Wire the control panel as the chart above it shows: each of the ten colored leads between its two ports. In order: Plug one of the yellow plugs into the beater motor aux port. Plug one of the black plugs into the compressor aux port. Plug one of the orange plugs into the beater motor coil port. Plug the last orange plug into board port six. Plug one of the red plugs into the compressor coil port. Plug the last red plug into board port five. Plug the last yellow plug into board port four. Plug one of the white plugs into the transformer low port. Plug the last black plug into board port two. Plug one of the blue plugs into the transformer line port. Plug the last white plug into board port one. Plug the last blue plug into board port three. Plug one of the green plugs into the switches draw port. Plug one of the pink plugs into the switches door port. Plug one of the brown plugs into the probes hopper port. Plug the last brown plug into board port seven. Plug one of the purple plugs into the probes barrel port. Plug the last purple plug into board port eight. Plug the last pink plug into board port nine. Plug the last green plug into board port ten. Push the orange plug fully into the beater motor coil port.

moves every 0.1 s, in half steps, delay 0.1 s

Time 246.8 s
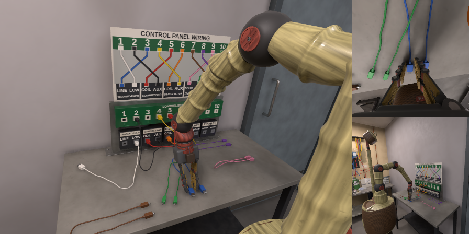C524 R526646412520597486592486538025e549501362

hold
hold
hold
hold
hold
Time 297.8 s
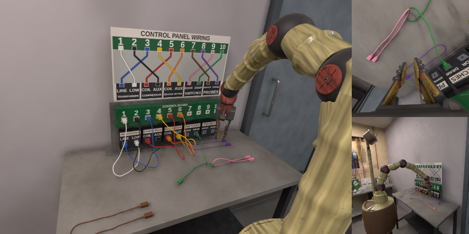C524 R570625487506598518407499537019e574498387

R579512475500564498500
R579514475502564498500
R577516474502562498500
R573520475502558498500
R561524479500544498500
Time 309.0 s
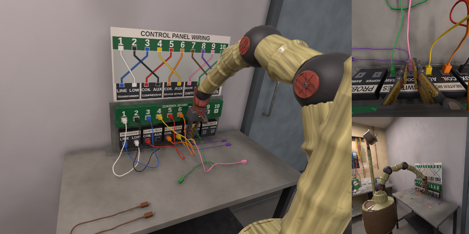C524 R529631493490597521409500458013e559505393

R497496505
R497496509
R497496509
R496496511
R496496511502500502500
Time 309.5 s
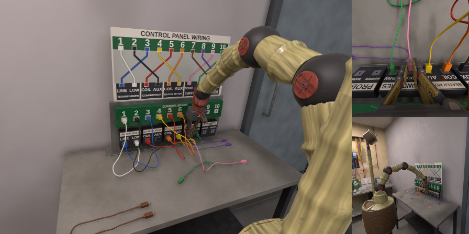C524 R528631494490597521409500458013e558507394

R495496515
R500500498502500502500
hold
hold
hold
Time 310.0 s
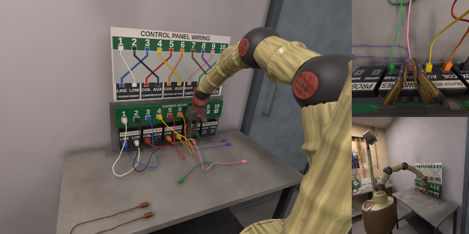C524 R528631495489597522409500458013e559506394

hold
hold
R500500498
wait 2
R498500500
R497500505498500498500
R496500509496500499500
R494500511
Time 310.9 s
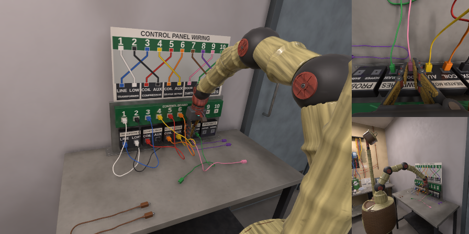C524 R528631495491598520409500458013e558507395

R493500516502498502500
R491498520
R491498520505500503500
R491496520507500503500
R490494524
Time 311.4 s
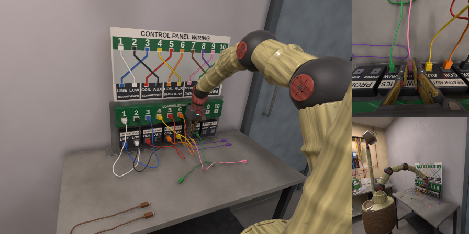C524 R528631496490598519409499458013e558509397

R489492528
R500498500500500500500
R500500500502500502500
hold
hold
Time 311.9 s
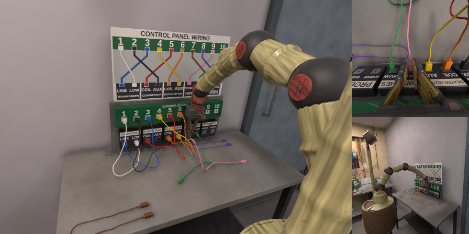C524 R528631496491598518409499458013e558509396

hold
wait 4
R502498500502500500510
R501494496502500500511
R504486491
R507472484500500502500
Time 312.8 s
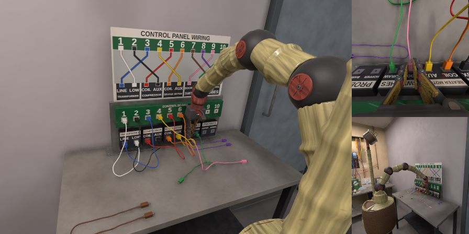C524 R528631496491598519409500458013e558507395

R515444469500506502500
R521422458500516502500
R523404449500526500500
R524398443500532500500
R520396433500536500500
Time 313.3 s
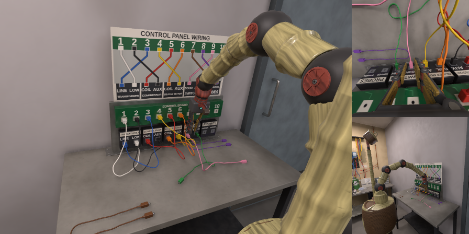C524 R531617488492598520406499467024e561495386

R517402424498536500500
R504420410498536500500
R490440398498536500500
R473470387496538499500
R461496387496538499500
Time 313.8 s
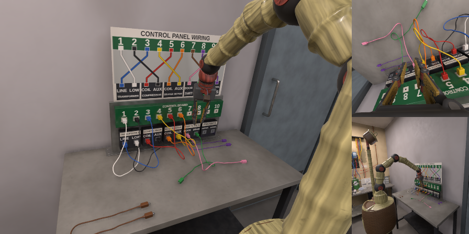C524 R533595467498597523400499498024e563478363

R453522389498536498500
R448536396498536500500
R446544396498536500500
R445544400498536502500
R447544398498536502500
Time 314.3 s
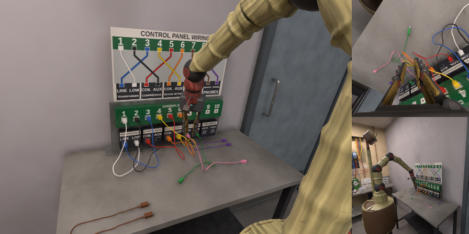C524 R521600440506597522405499531024e559474349

R447544398498536502500
R447544398498536502500
R445546398498536502500
R445546400498536502500
R445546400496536503500
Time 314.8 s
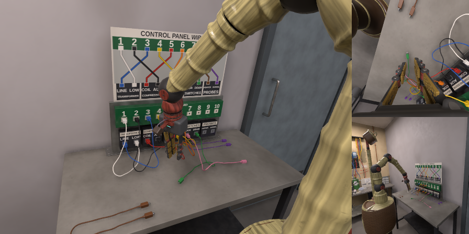C524 R505614411513597519422499562024e550477341

R447544400496536503500
R447546400498536502500
R446548402498536502500
R448552406498534502500
R460548424496526503500
